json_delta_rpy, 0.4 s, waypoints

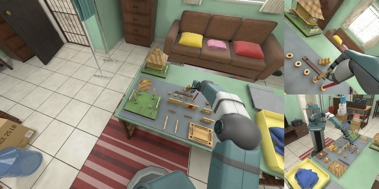R 494 613 127, 3 5 -100, 59 80 6, 0, tips 15 35 124, 17 54 126, 6 44 70. Base. Head 72 54. Camera -37 242 803, 18 55 -81, 95 -32 0

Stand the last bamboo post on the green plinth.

{"arm": {"position": {"x": -0.3, "y": -0.7, "z": 3.9}, "thumb": {"thumb_x": 1.7, "thumb_y": 10.8, "thumb_z": -3.2}, "index": {"index_x": 1.5, "index_y": -10.6, "index_z": -3.8}, "middle": {"middle_x": 0.0, "middle_y": 0.0, "middle_z": -4.9}}, "base": {"forward": -0.3, "left": 0.0, "turn_left": 0.0}}
